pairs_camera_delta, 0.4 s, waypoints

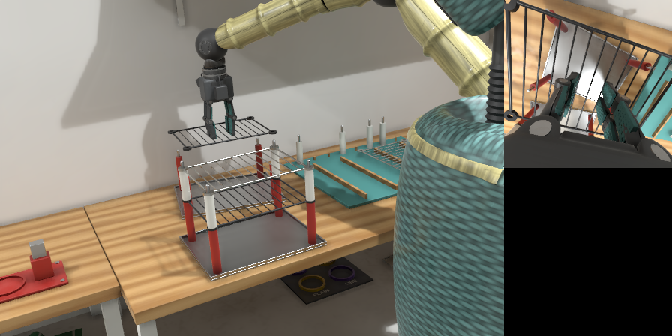R -86 -107 1548, 8 93 36, 93 -20 31, 41. Base. Camera 651, -8 -93 -36

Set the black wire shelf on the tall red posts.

position x=+4 y=+35 z=+14 rotation rx=+0.3 ry=+7.2 rz=+3.0 grip=-10 | base forward=+0 left=+0 turn_left=+0.0
